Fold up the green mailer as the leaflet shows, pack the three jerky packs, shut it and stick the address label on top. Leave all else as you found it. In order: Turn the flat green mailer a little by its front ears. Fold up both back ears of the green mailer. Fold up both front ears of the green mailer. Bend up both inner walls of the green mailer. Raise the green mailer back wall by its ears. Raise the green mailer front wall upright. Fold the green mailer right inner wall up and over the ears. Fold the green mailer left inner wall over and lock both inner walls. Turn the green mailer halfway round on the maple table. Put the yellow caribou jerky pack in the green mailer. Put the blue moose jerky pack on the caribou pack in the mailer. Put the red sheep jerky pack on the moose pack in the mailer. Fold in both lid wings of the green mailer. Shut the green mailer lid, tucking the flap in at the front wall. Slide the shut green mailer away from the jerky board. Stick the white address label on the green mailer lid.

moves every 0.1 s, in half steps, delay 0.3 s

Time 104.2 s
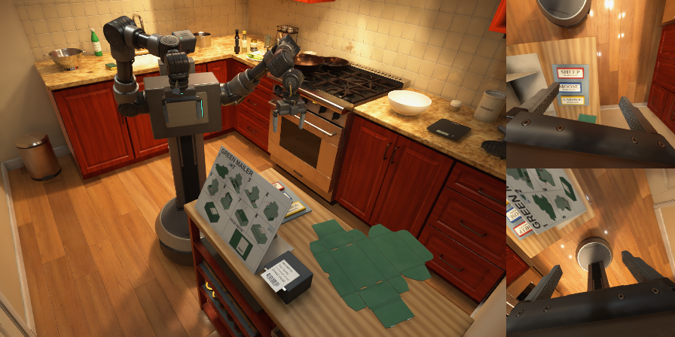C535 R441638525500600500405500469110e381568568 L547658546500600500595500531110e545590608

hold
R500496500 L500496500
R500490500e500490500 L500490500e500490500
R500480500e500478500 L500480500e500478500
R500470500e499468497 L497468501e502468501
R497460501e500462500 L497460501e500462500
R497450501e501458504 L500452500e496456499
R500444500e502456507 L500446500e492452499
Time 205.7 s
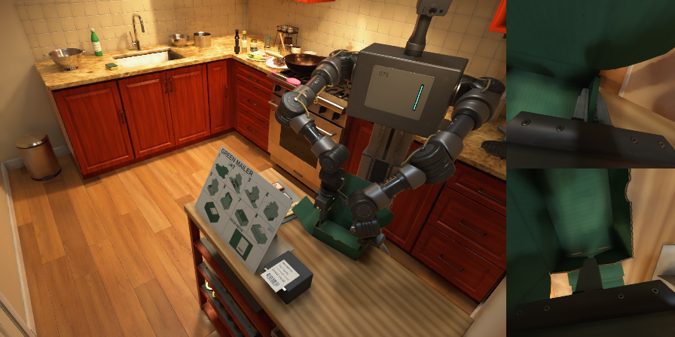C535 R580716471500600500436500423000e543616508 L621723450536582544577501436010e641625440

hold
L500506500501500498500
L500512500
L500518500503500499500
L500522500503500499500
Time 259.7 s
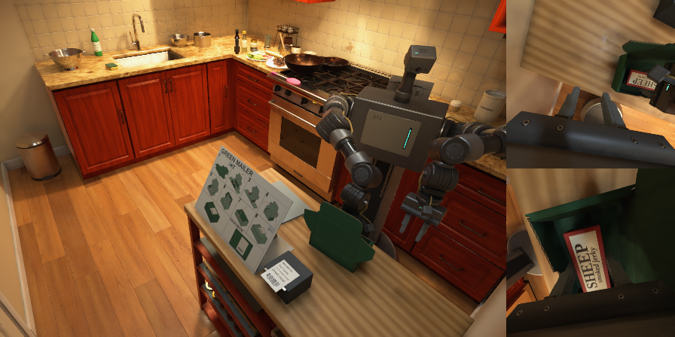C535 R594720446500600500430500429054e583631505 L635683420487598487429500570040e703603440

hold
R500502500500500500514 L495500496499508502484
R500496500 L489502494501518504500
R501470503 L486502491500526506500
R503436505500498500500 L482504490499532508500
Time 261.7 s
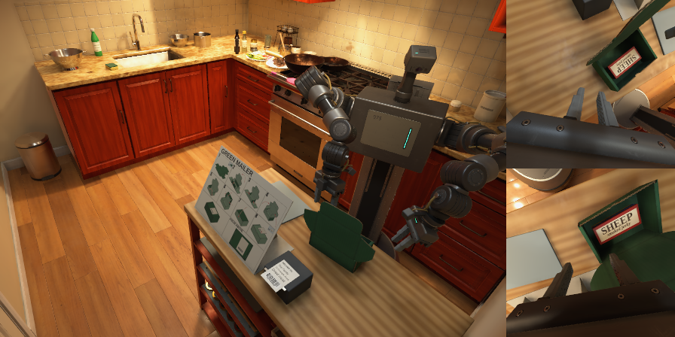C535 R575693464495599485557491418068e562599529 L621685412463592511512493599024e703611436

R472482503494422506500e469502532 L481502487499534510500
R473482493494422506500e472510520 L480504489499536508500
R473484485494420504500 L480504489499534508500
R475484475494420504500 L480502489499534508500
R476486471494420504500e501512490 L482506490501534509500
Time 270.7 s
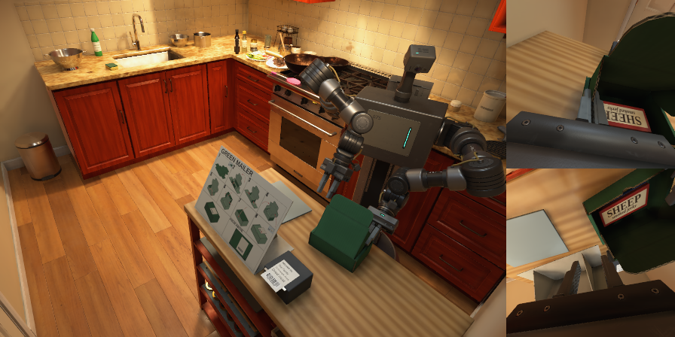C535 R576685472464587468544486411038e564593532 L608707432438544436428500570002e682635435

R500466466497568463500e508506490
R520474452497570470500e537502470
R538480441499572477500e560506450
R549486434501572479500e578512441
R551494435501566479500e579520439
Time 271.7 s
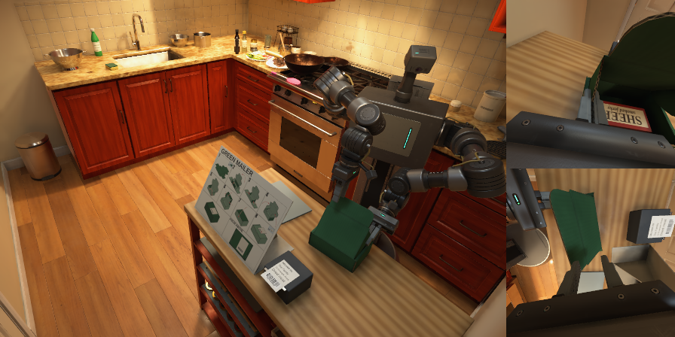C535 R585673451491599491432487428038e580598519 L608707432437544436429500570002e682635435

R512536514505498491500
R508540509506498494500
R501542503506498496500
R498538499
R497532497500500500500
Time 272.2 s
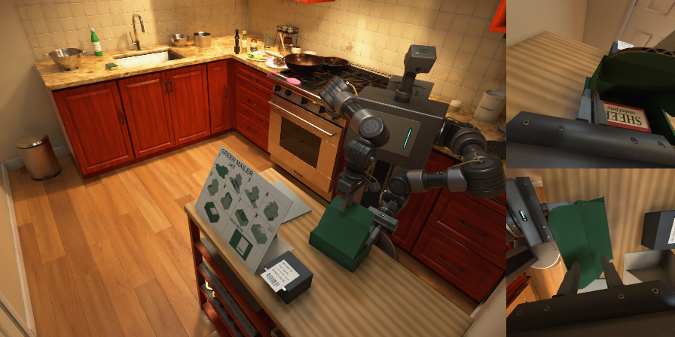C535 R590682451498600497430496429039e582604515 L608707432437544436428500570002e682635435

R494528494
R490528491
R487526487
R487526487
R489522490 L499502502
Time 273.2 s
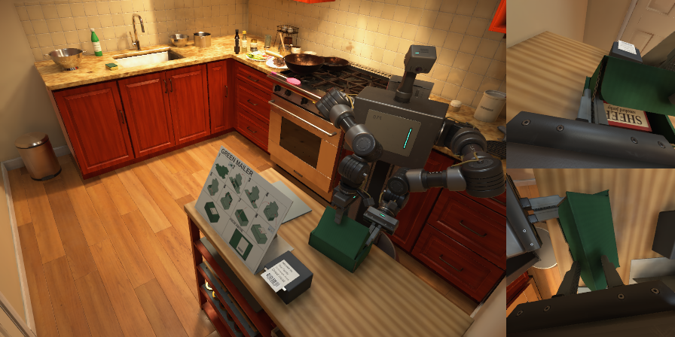C535 R589694449501600500430500429039e581613511 L608707431438544435428501570002e682635435

R496504499500498500497
R496504499500498500509
hold
hold
R498502499
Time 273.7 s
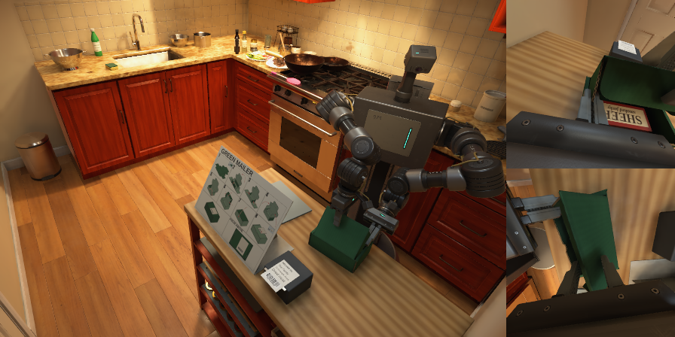C535 R588696448501600500430500429039e581615510 L608707431438544435428501570002e682635435

hold
hold
L499502502503500499516
hold
hold
hold
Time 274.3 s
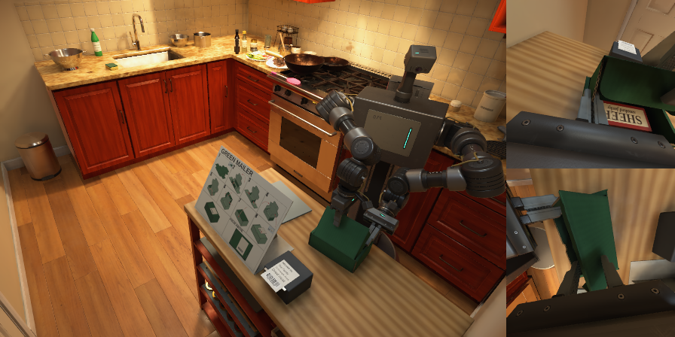C535 R588696448501600500430500429039e581615510 L608707431438544435428501570002e682635435

hold
hold
L503496503503500499500
L508492509505500497500
L518486521509500492500
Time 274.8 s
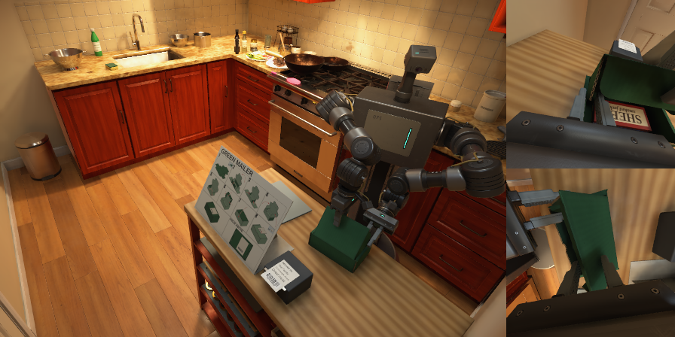C535 R588696448501600500430500429039e581615510 L608707432438545436428500570018e682635436

L530480531516500484500
L547470517524502478500e552434494
L564466483536508474500e641442468
R502504501 L569462462543512472500e676458465
R507506504 L562462457545514471500e644468484
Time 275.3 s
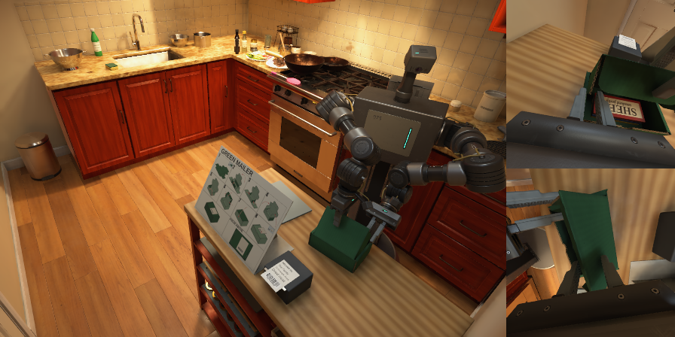C535 R588696448501600500430500429039e581615510 L613704437442555441428500570018e685626436

R510510509499500504500 L542464467541508465500
R508516515494500506500 L519468479537500457500
R511520518491500508500 L501474490529496457500e443448528
R511524518489500509500 L494480492522494459500e424452532
R512528514488500511500 L496488494514496471500e437470526
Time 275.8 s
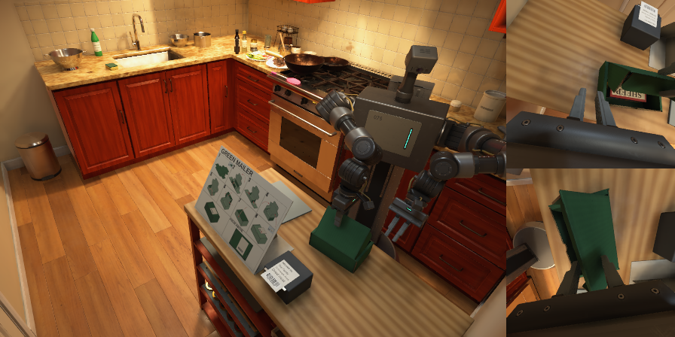C535 R589697449499600499430499429039e580615511 L627696428455583467433493573018e712618432

R512530514487500513500
R511530512487500515500 L501498498
R510528509487500515500
R508524509491500510500
R506520508
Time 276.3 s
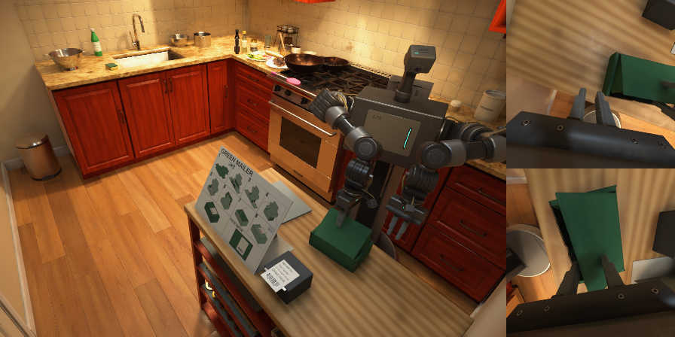C535 R593703453488598487431483430039e574614513 L627692427482597481429500571018e699609438

R504514506501500498500
R503506503503500497500
hold
R499502502
hold
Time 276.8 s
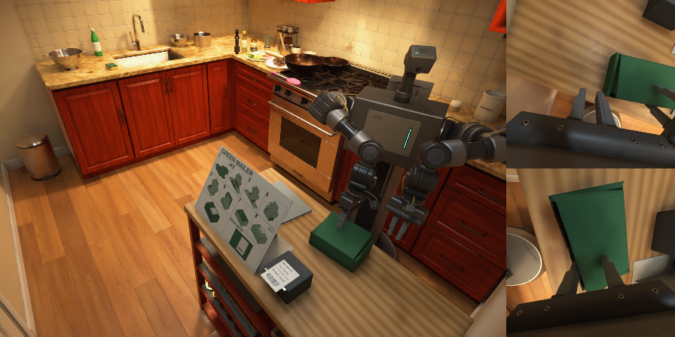C535 R594708454482597482432475431040e574616512 L627692427482596481429500571018e699609438

R501504503503500497506
R504506506506498494500
R506508508510498489500
R504510506513500487500
R504512506515500486500
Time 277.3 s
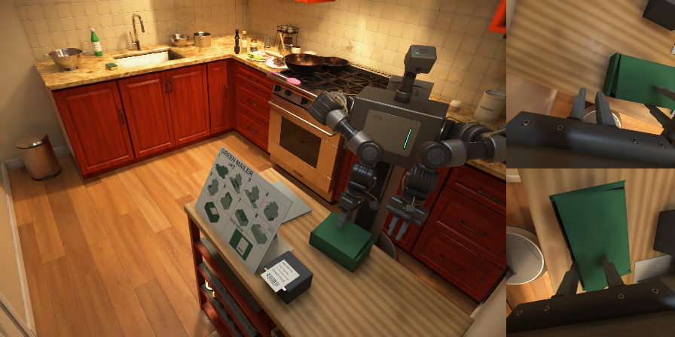C535 R594708454484597483431477431044e574616512 L627691427482596481429500571018e699609438

R506512506515500486500
R508514509515500486500e501510496
R510514509513500487500
R508514509509500490500
R504514506
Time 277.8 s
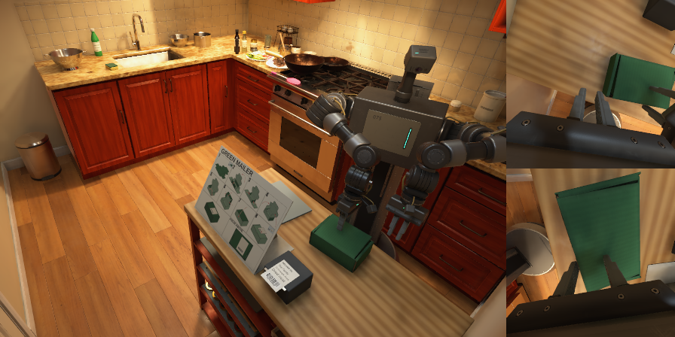C535 R596710456495600494430492429046e573619512 L627692427482596481429500571018e699609438

R503512505
R503510503
R501506503
hold
R499492502
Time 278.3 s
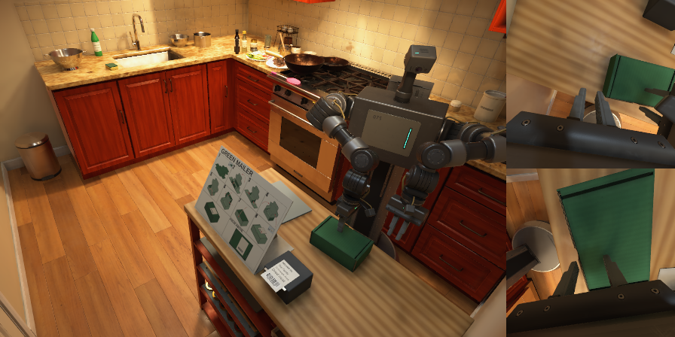C535 R597713457500600500430500429046e573622511 L627692427482596481429500571018e699609438

R499470502
R484454503497500501500
R461452510492500506500
R437460519487500508500
R419474522484500510500
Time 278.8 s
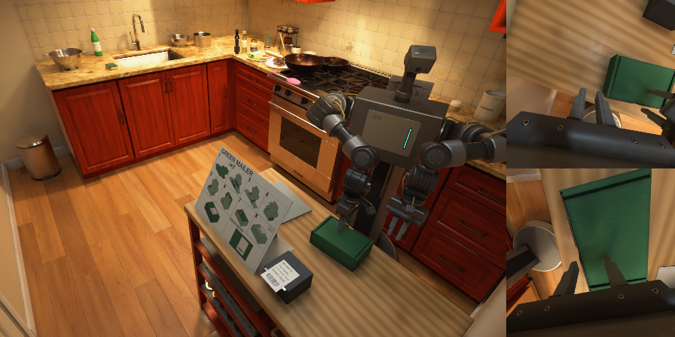C535 R597710457500600500430500429046e573620511 L627692426482596481429500571018e699609438

R417482521484500510500
R431488519489500509500e455480542
R456492513492500506500
R481496506
R495498503499500502500
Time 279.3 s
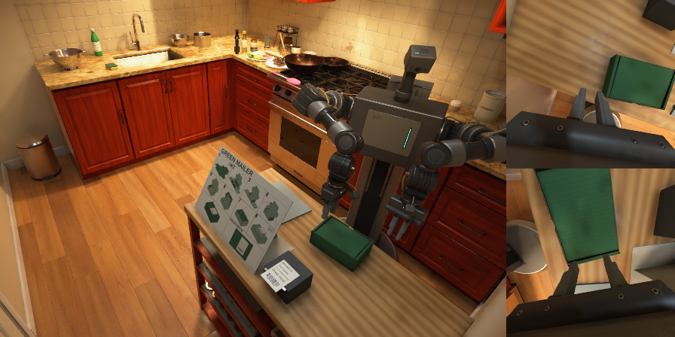C535 R578702463492599487430485430046e558612524 L627692427482596481429500571018e699609438

hold
hold
hold
hold
hold
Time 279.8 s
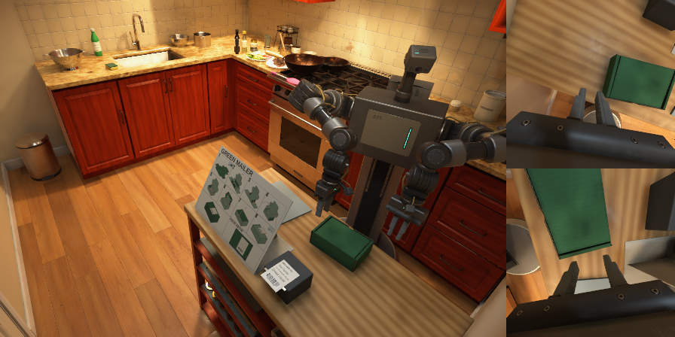C535 R575701463490598485431483430046e557611525 L627692427482596481429500571018e699609438

R497502503500500500534 L496502499504484501540
R493504508 L492506499508468502540
R487508515 L485512499511452506540
R486510518 L482516498512442508540
R487516515 L482518496514436509540
R491520510 L484518497514434509533
R496524505 L484516497514436509500e475508505
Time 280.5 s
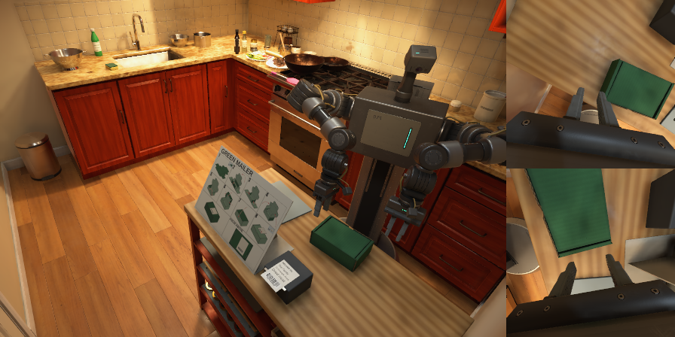C535 R574702465490598485431483430063e555611526 L626693426483597482416496555032e696611438

R499526502 L482516496515436507500e474500508
R502528501 L482516498515434507500e477508505
R502528501 L484518499512436508500
R503528499 L484518497512436508500
R501528498 L482518496514436509500
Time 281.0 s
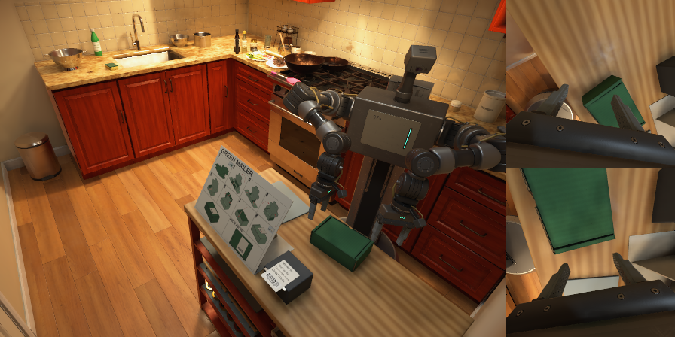C535 R572708467490598485431483430080e552615527 L620698425486598486401485493079e689615438

R500530500 L482522498514440509500
R500530500 L486532498511446506500
R503528499 L489558501507464504500
R503528499 L493582502503482503500
R503524499 L497586503
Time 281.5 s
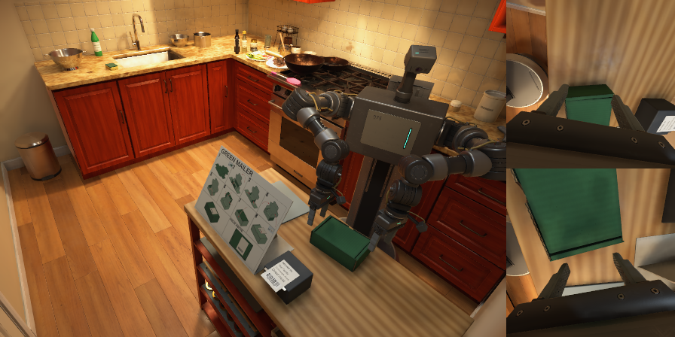C535 R572715467490598485431483430080e552620525 L616702425486598489420482443079e686622437

R503518499 L497570503e489542496
R506516496 L493544508e487520502
R509512490 L489524513e486512504
R512508489 L487508513500500500500
R512502489 L491502510
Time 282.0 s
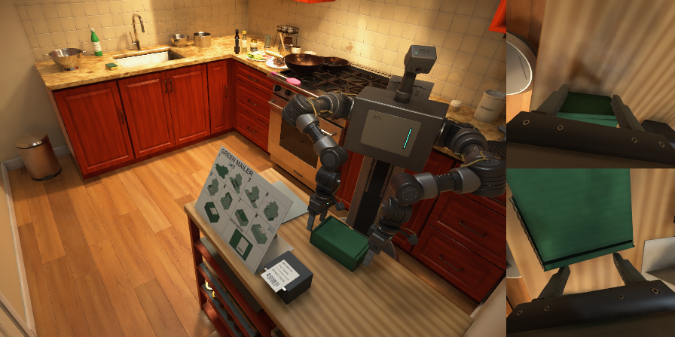C535 R573722466490598485431483430080e552625523 L614721425486598490431483430079e682635435

R509500492e511496493 L494500506
R504500493e510492495 L495500503
R503500484500502500500e511500491 L493498489500502500500
R502498469498504499500e518506485 L489498469502506501500
R500498448498508499500 L481500441502510501500
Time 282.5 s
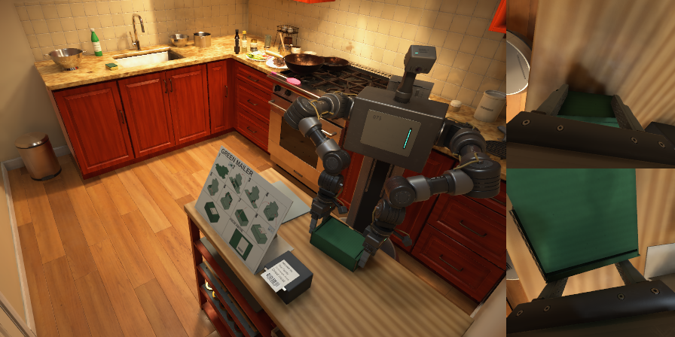C535 R575723464490598485431483430080e554626521 L612723427486598490431483430079e680636436

R500498430500512500500 L475500420499512502500
R501500420500514500500 L475500410499514502500
R501500420498514499500 L474502412502514501500
R500500435496512499500 L477502429499512502500
R500500454498508499500 L482500452499508502500
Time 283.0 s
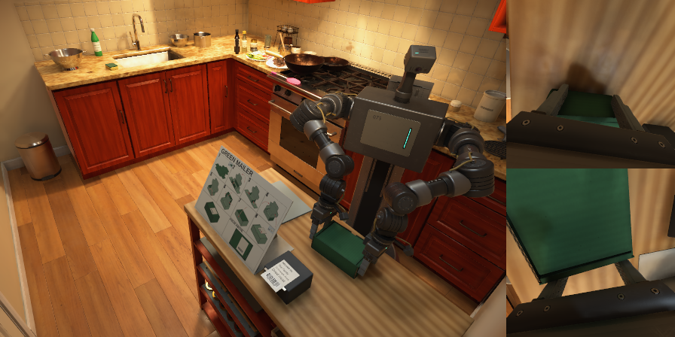C535 R574723453489599487426483435080e564629513 L609723414486599491426483435079e674638439

R502498475 L490498480499504502500
L494498494
hold
hold
R500500500 L497498501
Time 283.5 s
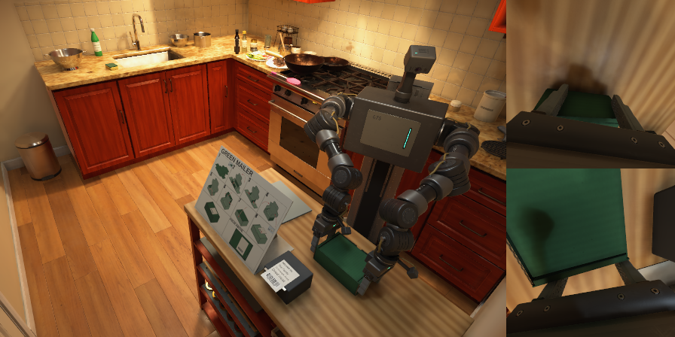C535 R574723442489599488422484440080e573633508 L606723400485599492422483440079e664642445

R499498504498500499500 L501498498
R492494510 L507492492
R489484515 L511484485
R488468517 L514460483
R491452514 L513434485
